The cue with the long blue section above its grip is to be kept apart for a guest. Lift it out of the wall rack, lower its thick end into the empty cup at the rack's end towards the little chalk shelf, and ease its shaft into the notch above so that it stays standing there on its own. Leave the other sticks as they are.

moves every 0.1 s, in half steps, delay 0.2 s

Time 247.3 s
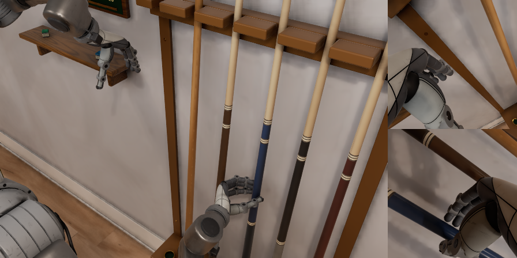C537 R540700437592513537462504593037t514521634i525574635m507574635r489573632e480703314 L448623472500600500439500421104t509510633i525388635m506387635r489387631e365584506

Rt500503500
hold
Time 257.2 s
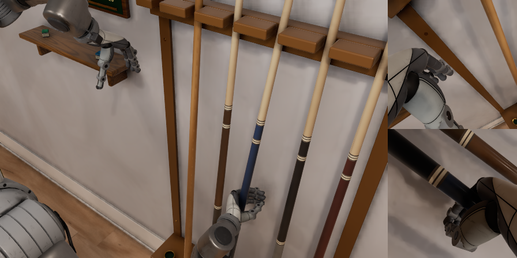C537 R549715442592513537462505592000t519551628i524560634m507560636r489561630e476709323 L448623472500600500439500421104t509510633i525388635m506387635r489387631e365584506

R521498497
R524498497
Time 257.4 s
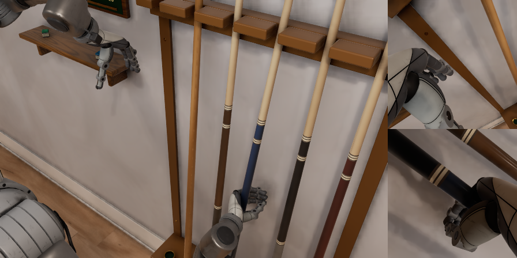C537 R550714442592513537462505592000t519551628i524560634m507560636r489561630e477709323 L448623472500600500439500421104t509510633i525388635m506387635r489387631e365584506

R522498496
R521498497
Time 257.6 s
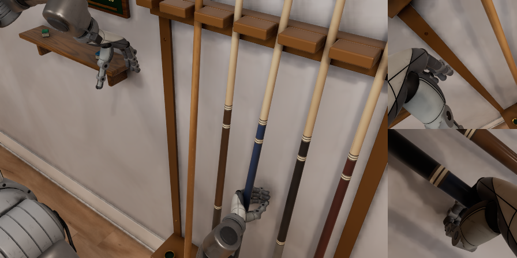C537 R553714441592513537462505592000t519551628i524560634m507560636r489561630e478708323 L448623472500600500439500421104t509510633i525388635m506387635r489387631e365584506

R521498497
R521498497
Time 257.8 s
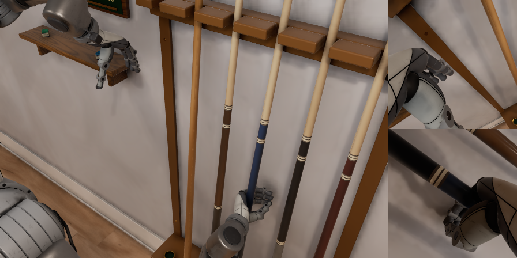C537 R555714441592513537462505592000t519551628i524560634m507560636r489561630e479707323 L448623472500600500439500421104t509510633i525388635m506387635r489387631e365584506

R516498498
R508498498
